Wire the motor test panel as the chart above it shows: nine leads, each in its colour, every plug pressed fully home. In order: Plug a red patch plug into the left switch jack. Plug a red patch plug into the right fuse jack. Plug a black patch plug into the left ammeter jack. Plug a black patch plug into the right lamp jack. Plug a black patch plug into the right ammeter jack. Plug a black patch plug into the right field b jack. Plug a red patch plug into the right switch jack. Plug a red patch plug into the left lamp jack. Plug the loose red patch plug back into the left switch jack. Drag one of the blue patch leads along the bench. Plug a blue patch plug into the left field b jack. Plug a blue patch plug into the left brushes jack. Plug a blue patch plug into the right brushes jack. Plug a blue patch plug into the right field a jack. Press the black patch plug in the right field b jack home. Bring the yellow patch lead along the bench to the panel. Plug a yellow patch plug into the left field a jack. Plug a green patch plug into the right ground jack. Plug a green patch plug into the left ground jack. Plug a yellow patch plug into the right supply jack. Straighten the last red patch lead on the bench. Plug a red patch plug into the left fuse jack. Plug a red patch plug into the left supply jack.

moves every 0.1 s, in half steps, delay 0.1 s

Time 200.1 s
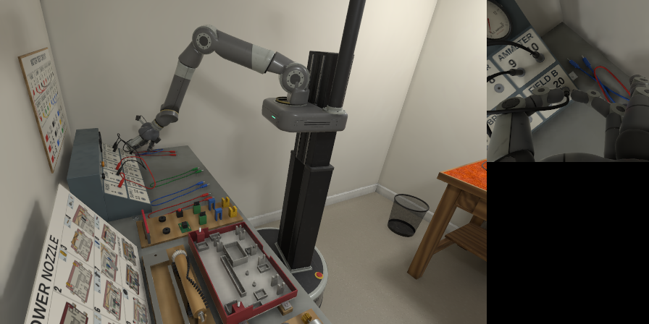C526 R367634554429571495518524595014t500480658i530615665m500517660r470618662e463500539

R538480492505506513500t500499500
R549484486508510520500m500499500e502492425
R555492481511512526500e499510411
R561500474512514528500e497526416
R568510470513516529500e495540428
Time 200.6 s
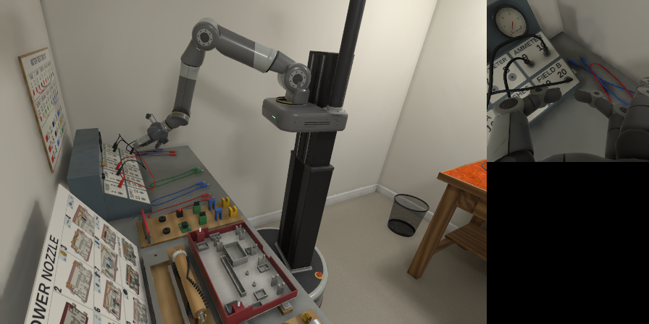C526 R378629551420560503521522595020t500477658i530624657m500520660r470624657e465497524

R575516466514516531500e493554434
R579520462513514529500e493562443
R580520459511512526500e494562454
R581516461507508519500e498552461
R578510464505506511500e501534468
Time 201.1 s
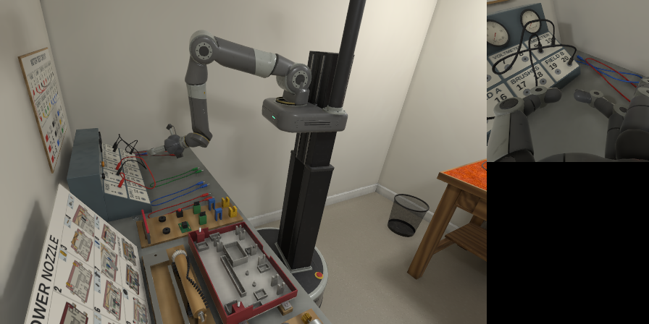C526 R398632542409538519528518594020t500477658i530624657m500520660r470624657e464509508

R559488488507506496500e511484477
R539464516509506482500e520432490
R524454537510504472500
R516458553512504467500
R509464565514502466500
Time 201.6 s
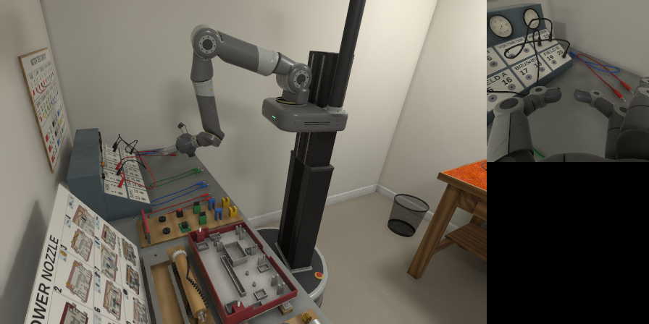C526 R412627542414543527533507594020t500477658i530624657m500520660r470624657e467500504

R502468571514500466500
R501476580511496465500
R495488588509492464500
R487510590504488464500
R484528587499486467500
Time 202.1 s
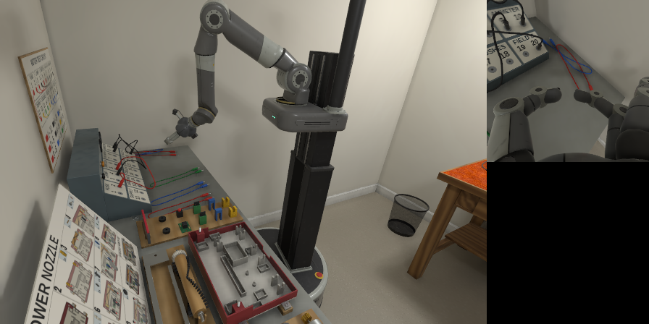C526 R413620563431565532529485594020t500477658i530624657m500520660r470624657e474481515

R485540573497486472500
R488546551496486479500e486522574
R490546530495490487500e486526552
R492538515496494493500
R497520504498498496500
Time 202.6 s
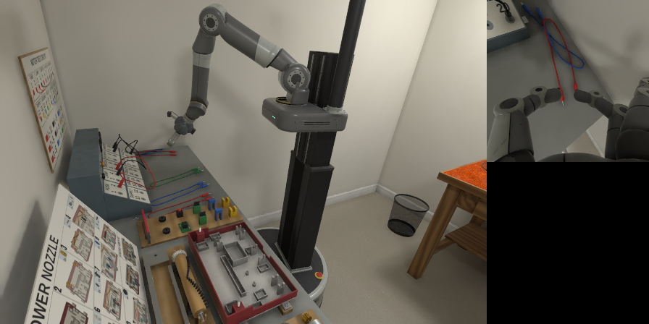C526 R410631580444579523513482597020t500477658i530624657m500520660r470625657e470484536

R500504500
hold
R500500500
R500504500
R502524499
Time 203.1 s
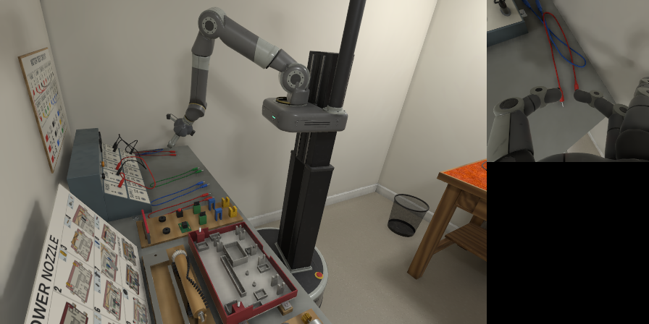C526 R409634580445581522512482598020t500477658i530624657m500520660r470625657e469486538

R502544499
R503552501498500501500
R503550501
R502540499
R501532497
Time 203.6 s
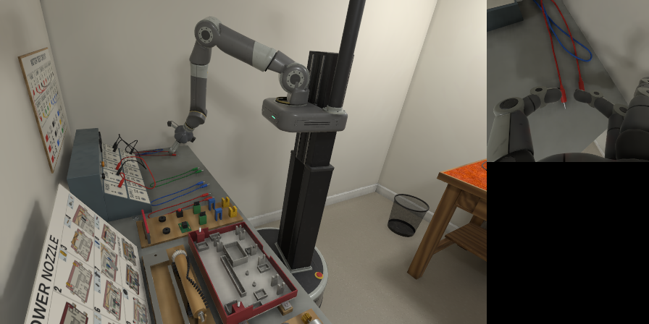C526 R410645581445581521512483598020t500477658i530624657m500520660r470625657e465495540

R500524500
R501518502e493518495
R500512500
R502510499
R503510501
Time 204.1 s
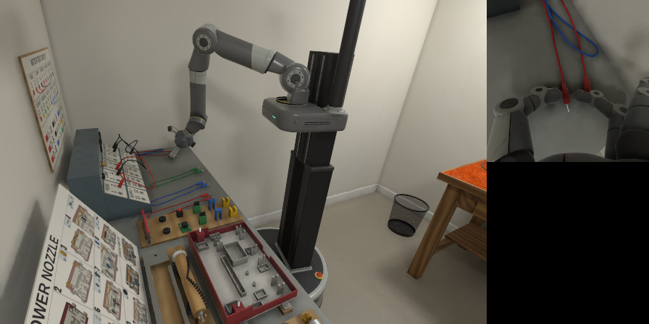C526 R410650580444580521512483598019t500478657i530624657m500520660r470625657e463501539

R503510501501500497500t500503501m500495500
hold
hold
Rt500502502m500495500
Rt500502502m500495500
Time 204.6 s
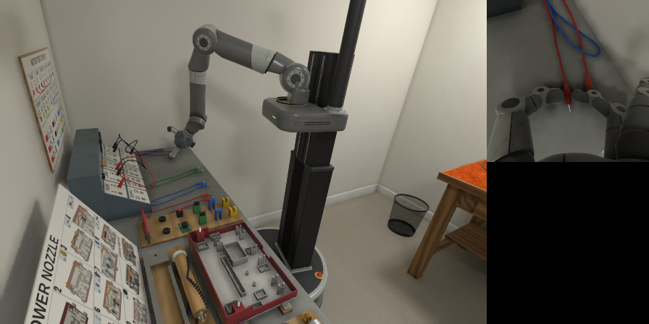C526 R409651580445581520512484598012t500481656i530624657m500516660r470625657e463501540

hold
Rt500503501m500495500
R503508505t500499501m500498499r500499501
Rt500501500i500496503m500496498r500495504
Ri500492506r500493506
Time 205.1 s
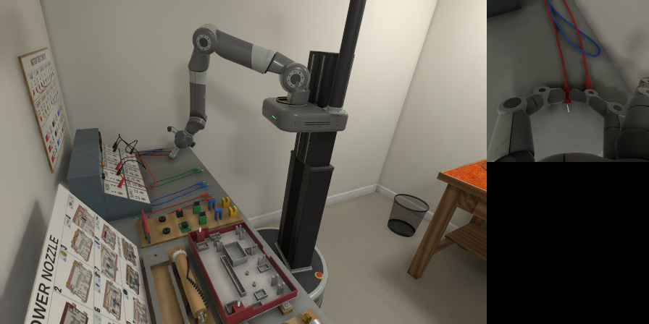C526 R410651580445581520512484598005t500483657i530624657m500512660r470624657e463501540

R502504504t500502500i500492507m500496498r500492506
R504496503i500492506r500492506
R502488504i500492506m500496498r500492506
R500480500t500503499i500494504r500492505
R500476500t500502499i500502499m500498499r500494504
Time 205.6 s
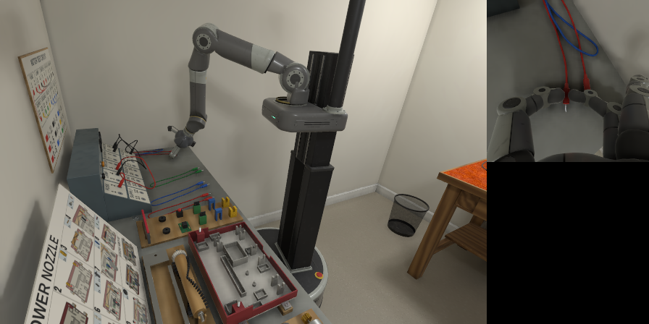C526 R410650581445581521512483598005t500482657i530611668m500511660r470614665e464500540

R500472500i500508495r500495503
R500478500i500509494r500499501
R500488500r500501500
hold
hold
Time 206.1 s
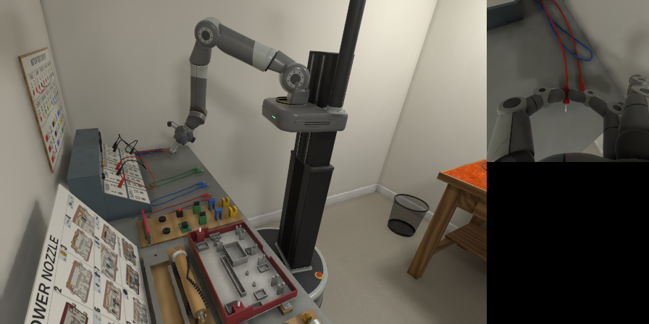C526 R410644580445581521512483598005t500483657i530614666m500511660r470608669e466494539

hold
R501474497t500503499m500496499r500499501
R503444496t500504498i500498502m500495498r500495503
R504420495i500496503r500493504e536430491
R504408494i500495504e544420489
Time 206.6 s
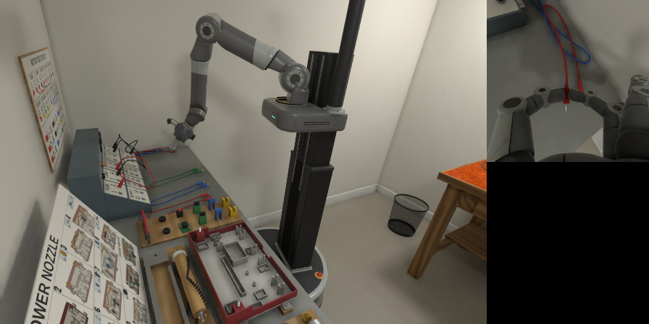C526 R410638580445581521512483598005t500483657i530615665m500511660r470608669e468489539

R502402495498502496500t500505498i500496503m500494497r500493503e555414497
R503400496496504493500t500505497i500497502m500493496r500494503e564412506
R503400496496504488500t500506497m500491496r500493503e573416515
R503398496494506485500t500507496m500490495e578420521
R503398496494508485500i500499500m500489494
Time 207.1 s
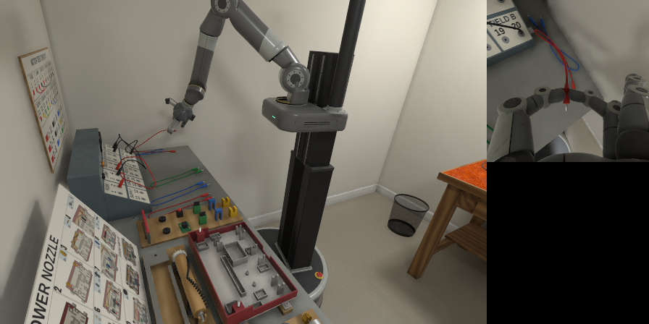C526 R411611578449584521514484598004t500483658i530609670m500511660r470598674e484465539

R501398497494508483500t500508495i500499501m500488493r500498501
R500398496493510481500t500509495i500498501m500487493
R500396496494510483500i500496502
R498398492494512483500i500498501
R498400492493512481500i500497502
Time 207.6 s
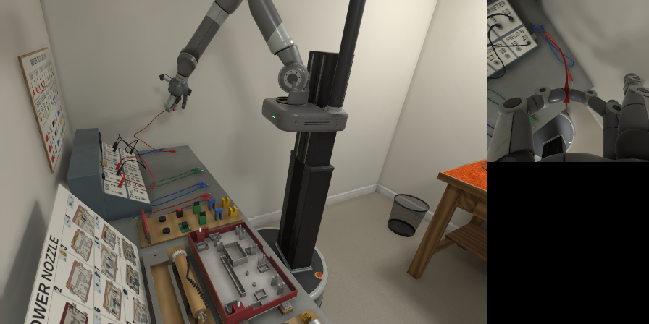C526 R412583577464591520520487597004t500484658i530606671m500511661r470595676e504449545

R497400490494512480500i500496502
R497400490495512482500
R497398490496512484500i500498501
R496398488498512483500i500498501
R495398491499510485500
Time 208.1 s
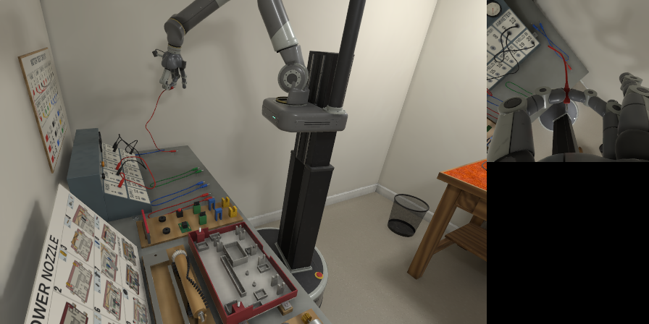C526 R413555574480596519529487595004t500484658i530600674m500511661r470594676e513445542

R494400492498508487500
R496402493499506489500
R497404495501504493500
R498416496500502496500
R499430498
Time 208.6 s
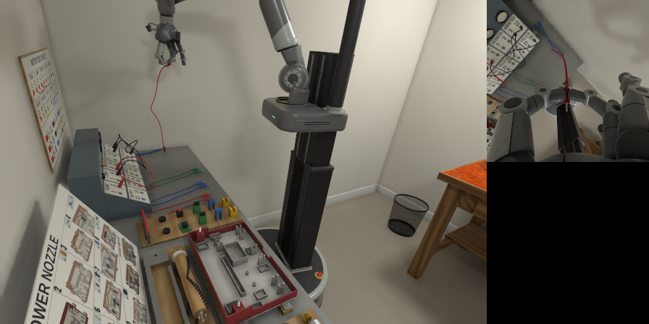C526 R412528572491598519535485593004t500484658i530599675m500511661r470594676e514444540

R498446501
R498458501
R499478498t500507496i500498500m500488493
R500494500t500505497m500492496r500499500
Rt500504498i500498501m500493497
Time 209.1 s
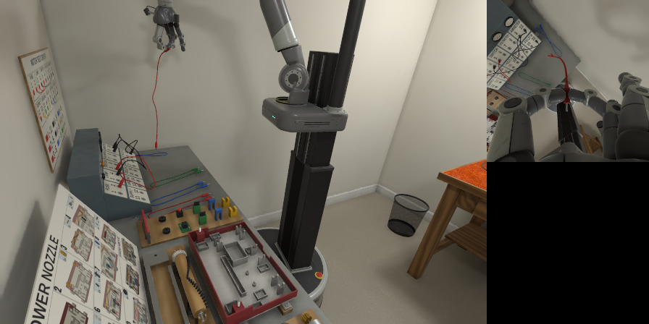C526 R412514572492598519535485593004t500484658i530599675m500511661r470594676e514443539

Ri500497501r500501500
Ri500498501
Rm500494496
hold
hold
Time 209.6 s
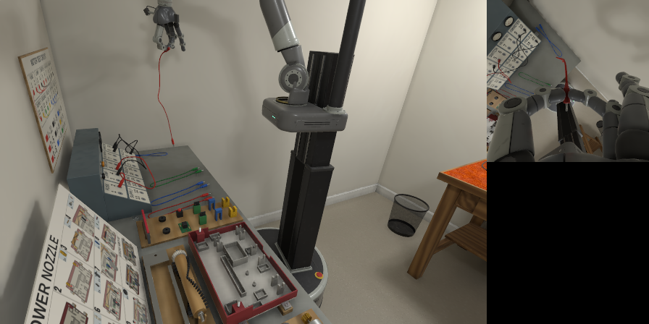C526 R412514572492598519535485593004t500483658i530595676m500511661r470595676e514443539

hold
hold
hold
hold
hold
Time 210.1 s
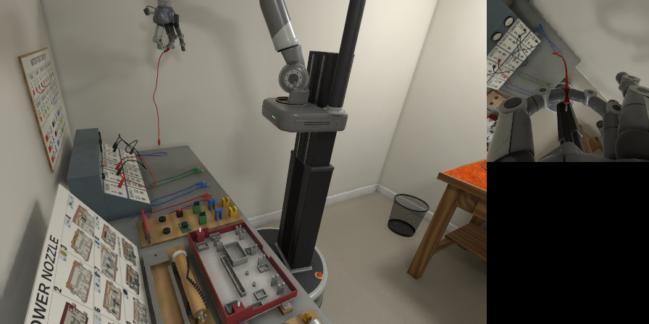C526 R412514572492598519535485593004t500483658i530595676m500511661r470595676e514443539

hold
hold
hold
hold
hold
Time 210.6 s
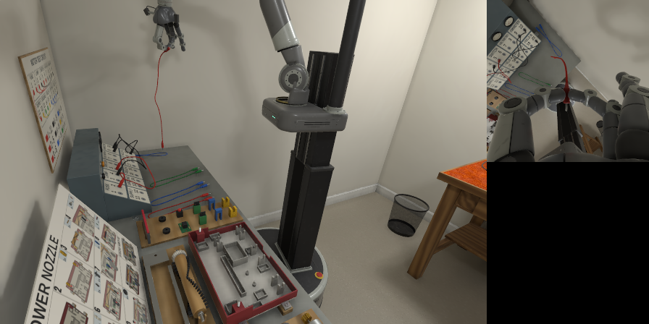C526 R412514572492598519535485593004t500483658i530595676m500511661r470595676e514443539

hold
hold
hold
hold
hold
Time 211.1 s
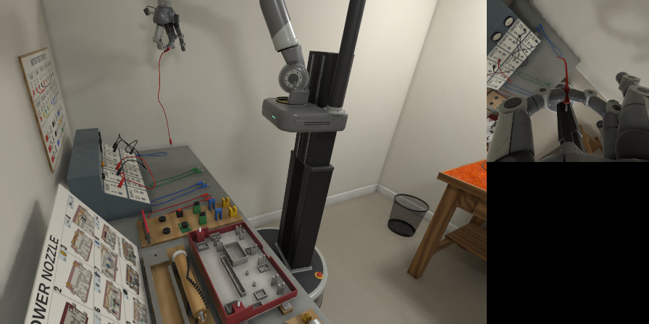C526 R412514572492598519535485593004t500483658i530595676m500511661r470595676e514443539

hold
hold
hold
hold
hold
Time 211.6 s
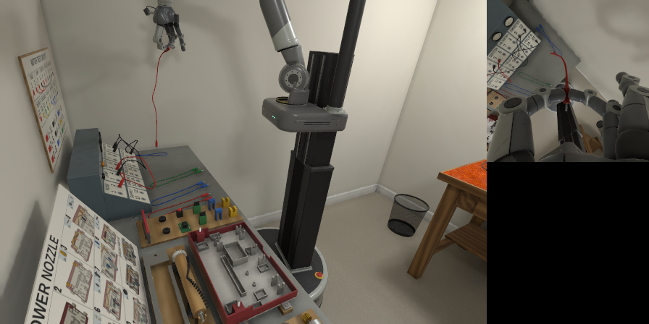C526 R412514572492598519535485593004t500483658i530595676m500511661r470595676e514443539

hold
hold
hold
hold
hold
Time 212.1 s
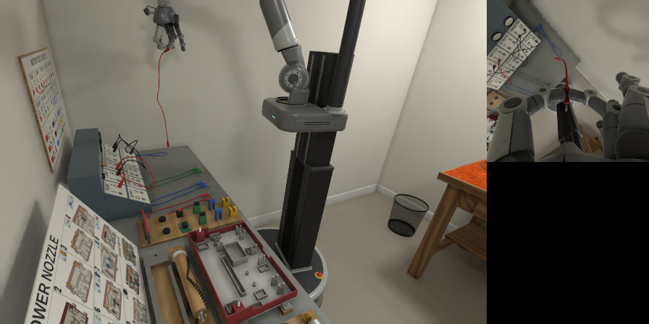C526 R412514572492598519535485593004t500483658i530595676m500511661r470595676e514443539

hold
hold
hold
hold
hold
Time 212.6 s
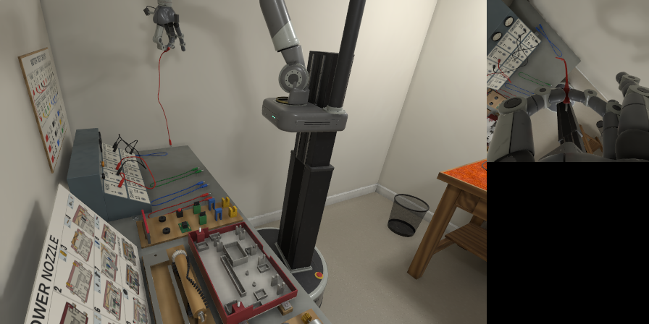C526 R412514572492598519535485593004t500483658i530595676m500511661r470595676e514443539

hold
hold
hold
hold
hold
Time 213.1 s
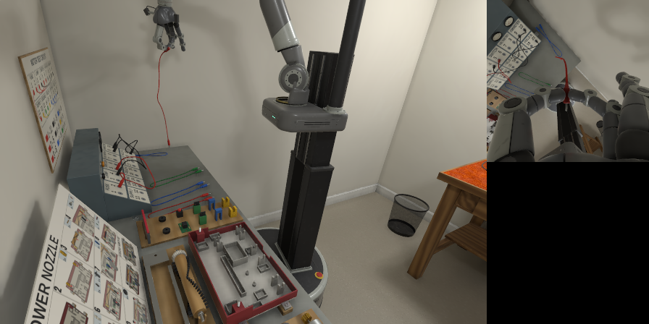C526 R412514572492598519535485593004t500483658i530595676m500511661r470595676e514443539

hold
hold
hold
hold
hold
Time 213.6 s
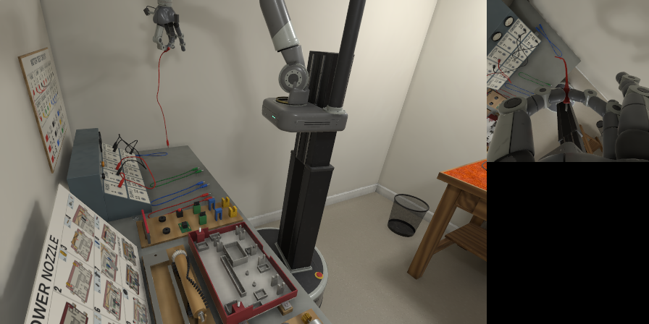C526 R412514572492598519535485593004t500483658i530595676m500511661r470595676e514443539

hold
hold
hold
hold
hold
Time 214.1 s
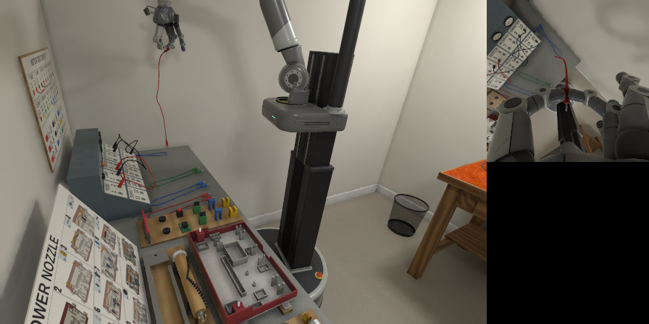C526 R412514572492598519535485593004t500483658i530595676m500511661r470595676e514443539

hold
hold
hold
hold
hold
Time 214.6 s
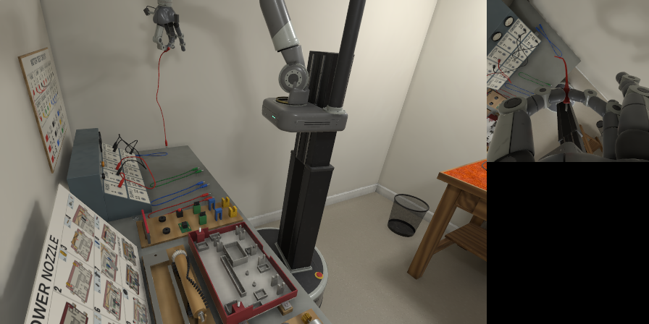C526 R412514572492598519535485593004t500483658i530595676m500511661r470595676e514443539

hold
hold
hold
hold
hold
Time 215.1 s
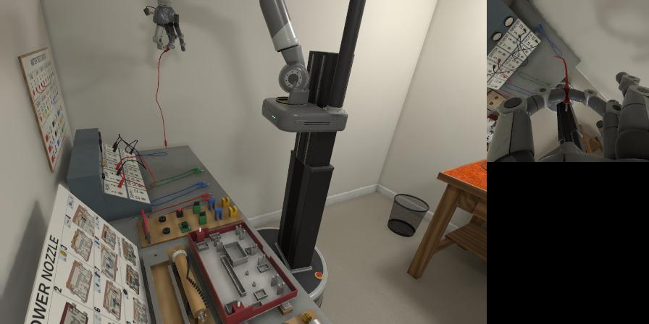C526 R412514572492598519535485593004t500483658i530595676m500511661r470595676e514443539

hold
hold
hold
R520516508496496505500
R538538517490492507500
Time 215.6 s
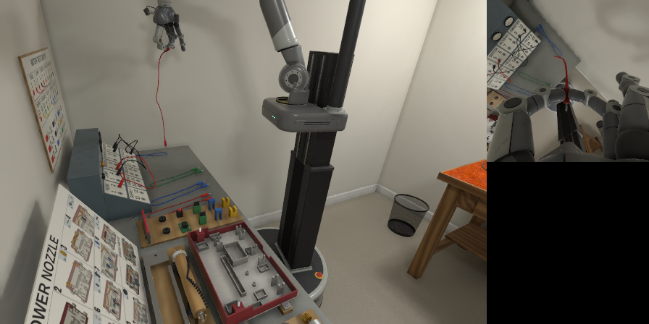C526 R412514572492598519535485593004t500483658i530595676m500511661r470595676e514443539

R547558517488490511500t500506496m500493496
R541576506488488515500m500492496
R528588488489488517500t500507496m500490495
R517590476489492517500t500508495m500489494
R502586465489494519500m500488493r500499500
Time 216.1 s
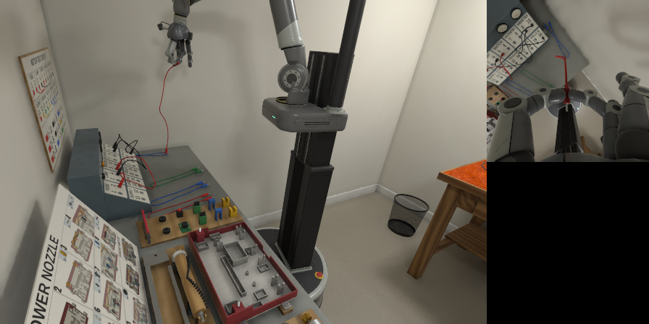C526 R422532573480598508526498597004t500484658i530595676m500511661r470595676e527439540

R491584455490496521500t500509495i500499500m500487493
R484582447490498521500
R482578442493502522500
R482578442495504521500
R483578441497506520500
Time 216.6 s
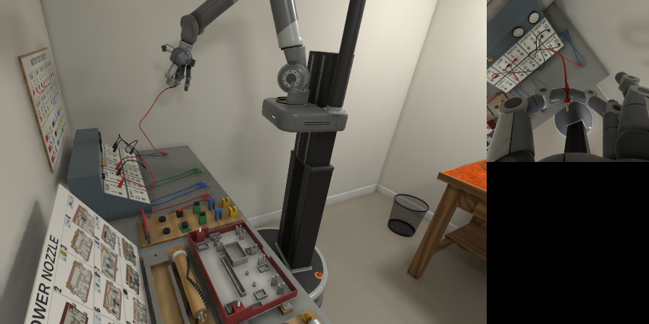C526 R419555561463593499523511597004t500484658i530594676m500511662r470594676e526439540

R487578439497508520500
R490580437497508517500
R496582439499510516500
R499582440501512515500
R506584441504514512500e436530459
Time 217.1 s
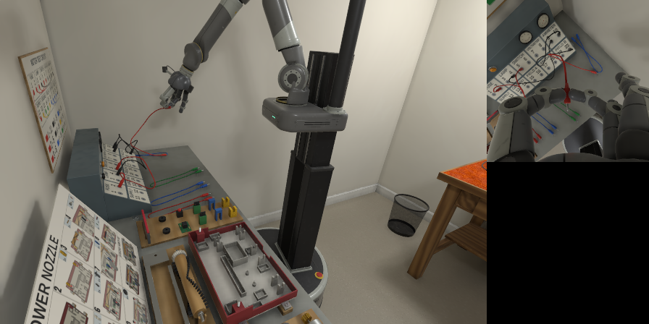C526 R416577545448586500528517595004t500484658i530594676m500511662r470594676e516443540

R510582441505514511500
R515582441506514508500
R523586448509514504500
R527586452510514502500t500508495m500486491
R531584455511514499500
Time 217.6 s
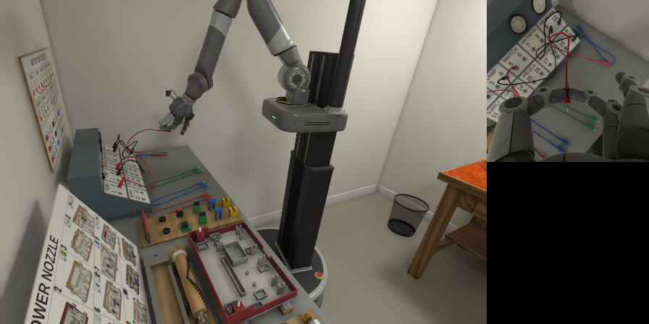C526 R419600530442581511539515591004t500484658i530594676m500511662r470594676e498453526

R535582458512512496500
R541582461512510492500
R546582467512510489500
R550584470514512488500
R552582474514512488500
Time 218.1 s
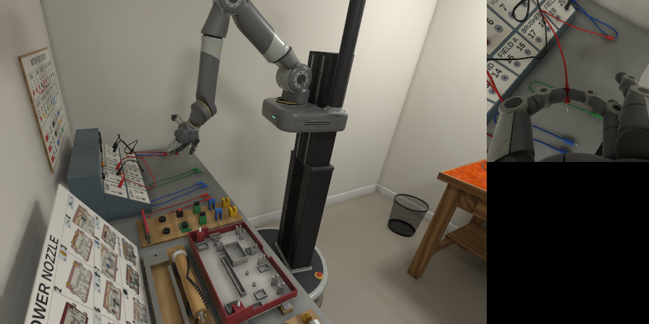C526 R430623520449582526549503587004t500484658i530594676m500511662r470594676e485470504

R550574479514510488500
R545566486512508489500
R538556492511508490500
R530544493509506491500t500507496m500487492
R521536494505504493500t500506496m500488493
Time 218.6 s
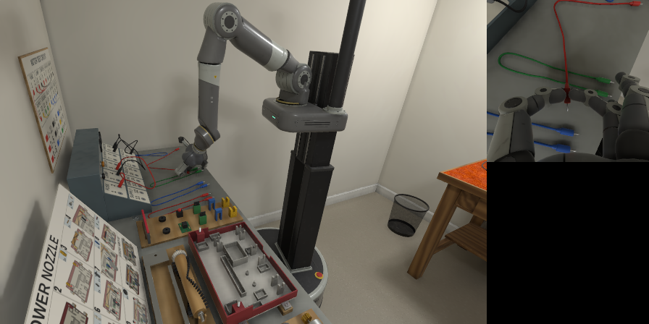C526 R443643515460582541557487581004t500484658i530594676m500511662r470594676e482488484

R513528498t500504498m500492495r500499500
R504520500t500503498r500500501
R500516500r500501500
R500514500t500504497
R501512502498502501500t500506496m500491494
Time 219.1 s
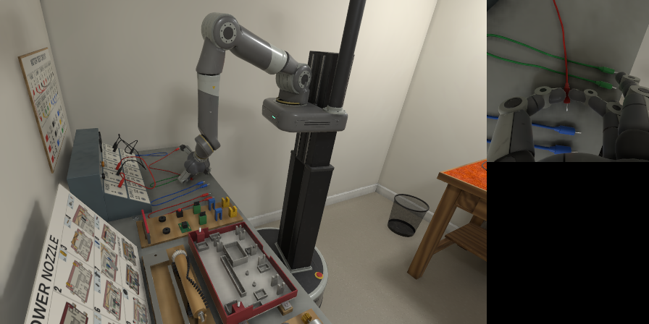C526 R446650515464582544557482580004t500484658i530594676m500511661r470598675e481495480

Rm500490494r500496502
Rt500507496m500488493
Rt500508496m500487493
Rm500486492
Rt500505498m500492496r500498501
Rt500501500m500499500r500499500
Rt500498500m500501500r500499500
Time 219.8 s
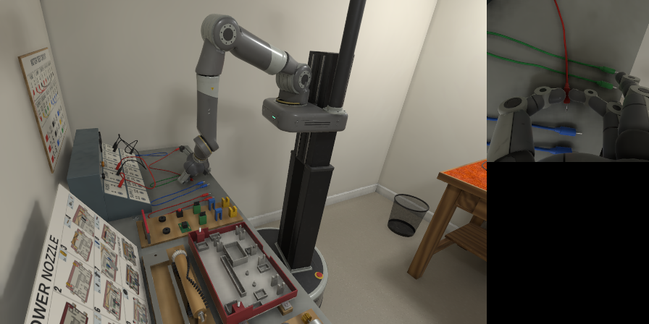C526 R446650515466582545557480580004t500484658i530594676m500511661r470599674e481495480

Rt500497500m500503500r500499500
Rt500495500m500505500
Rt500492500i500507497m500510499r500502499
Rt500491501i500518490m500507499r500514493
Rt500491502i500520489r500515491
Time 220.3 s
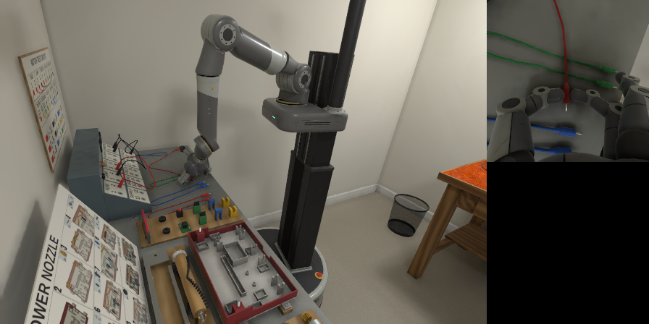C526 R446650515466582545557481580012t500481657i530595676m500516661r470602672e481495480

Rt500492503i500519488r500517489
Rt500492503i500515490r500511490
R498498496t500492504i500510492r500511490
R498486496i500506495r500508493
R496474497i500503497r500505496
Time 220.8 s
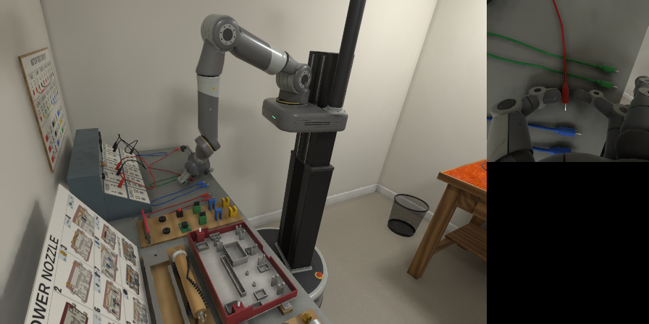C526 R446650515464583544558483580022t500475657i530621660m500520660r470619662e481495480

R495464496t500503501r500505496
R494450485494500501500t500506499i500501499r500502498
R493432468479500504500t500507499e521418545
R496422462470498502500e526404568
R503428471470494498500r500503497e528410576
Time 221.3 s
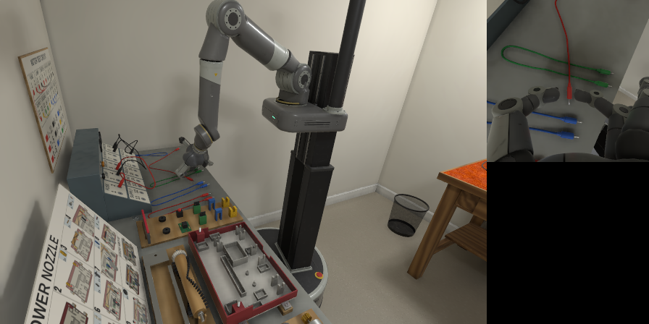C526 R445638510463585538558489581022t500475659i530624657m500520660r470623659e485482485

R510442484470492495500r500503497
R513462498470492493500
R513476509469492491500e497460612
R512484514469492489500e496472610
R510490515471492483500e495482608
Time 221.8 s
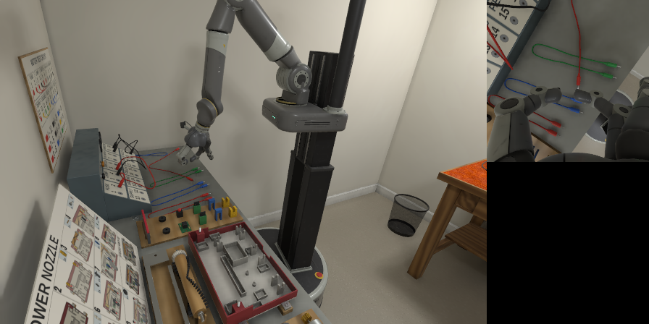C526 R447624506465593510553511584020t500477658i530624657m500520660r470622659e489463510

R506494515474494480500e494492602
R502496517474496475500
R500498518476498472500
R497500517482498469500e489510517
R496504513487498466500e480518488
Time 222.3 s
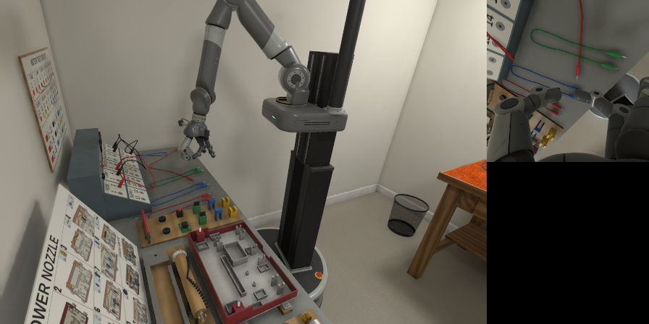C526 R449622510484598486553520583020t500478658i530624657m500520660r470622659e488461531

R493506513493500465500e473526473
R489508514498502465500e468536467
R488508513500502464500
R488512511504502464500
R485514510508502467500
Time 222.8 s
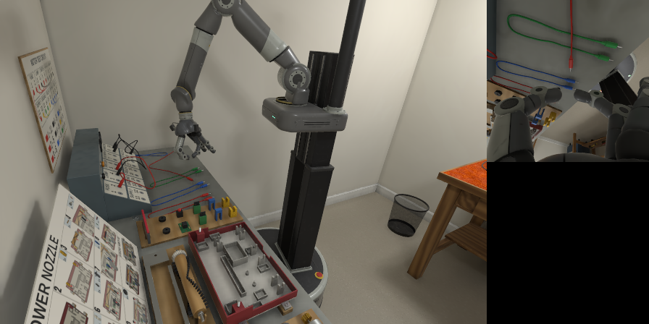C526 R448624513516597480558507581020t500478658i530624657m500520660r470622659e481468525

R486516507508500471500
R489516505506500477500
R493518504504500482500
R494518501504500487500
R496512502
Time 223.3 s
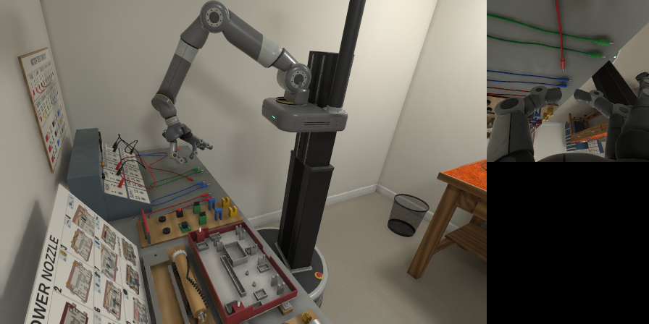C526 R445628516540591486558487580020t500478658i530624657m500520660r470622659e472483519

hold
hold
hold
R499522498495502489500
R501544497489502479500
